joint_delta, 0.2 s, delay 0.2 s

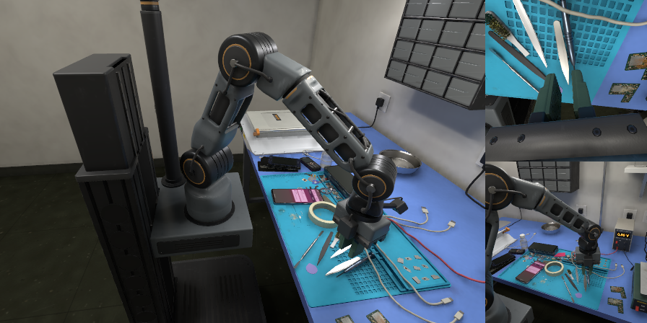R joints 41 17 112 0 51 -61, 370 -270 80, 0 0 -100, 34 -94 0, 17. Torso joints 357. Camera 54 -635 541, 14 85 -51, 99 -15 2

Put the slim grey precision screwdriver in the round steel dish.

R472568471500462521500
